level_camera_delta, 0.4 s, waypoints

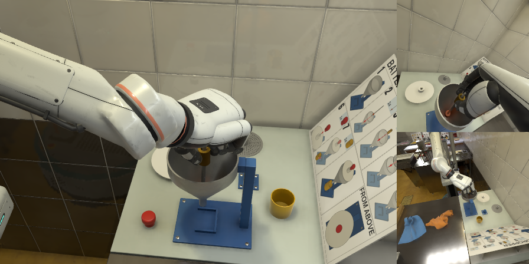R 7 537 542, 3 97 24, 71 -19 68, 14, tips 22 44 176, 34 79 178, 9 80 178, -14 61 80, -31 59 72. Base. Camera 1621, -1 67 74, 100 1 0

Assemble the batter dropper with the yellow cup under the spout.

R499548501500500500486t503515496i498493497m500494497r500500500l501500500 B500500500
